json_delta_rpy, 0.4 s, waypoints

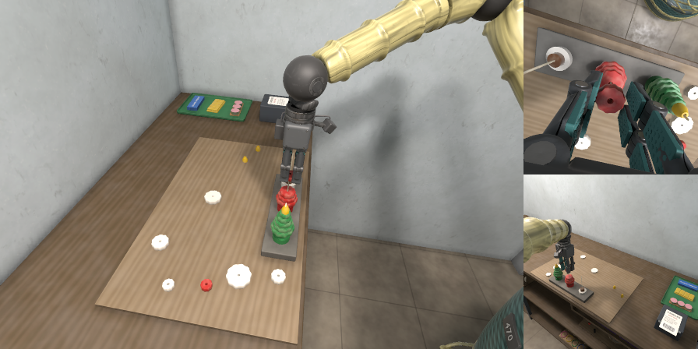R 667 -166 167, 0 1 -100, -28 96 1, 31. Camera 519 374 607, 30 -71 -64, -90 -43 5

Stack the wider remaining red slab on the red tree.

{"arm": {"position": {"x": -0.6, "y": 0.2, "z": -36.0}, "rotation": {"roll": 0.0, "pitch": -0.1, "yaw": 0.0}, "grip": 0.21}}
